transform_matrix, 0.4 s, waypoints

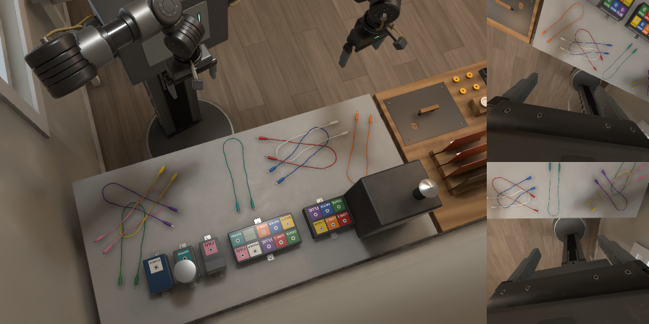R 314 -41 518, 0 0 -100, 0 -100 0, 110. L 463 420 505, 0 0 -100, 0 -100 0, 110. Base. Camera 858 -236 1489, -27 19 -94, 52 85 2
right matrix: 1.000 0.000 -0.001 0.314 0.000 -1.000 0.000 -0.041 -0.001 0.000 -1.000 0.518; gripper: 0.110
left matrix: 1.000 0.000 0.000 0.463 0.000 -1.000 -0.001 0.420 0.000 0.001 -1.000 0.505; gripper: 0.110
base: 0.000 0.000 0.000

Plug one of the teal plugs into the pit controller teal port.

right matrix: 1.000 0.000 0.000 0.314 0.000 -1.000 0.000 -0.042 0.000 0.000 -1.000 0.518
left matrix: 1.000 0.000 0.001 0.462 0.000 -1.000 0.000 0.420 0.001 0.000 -1.000 0.506
base: 0.000 0.000 0.184
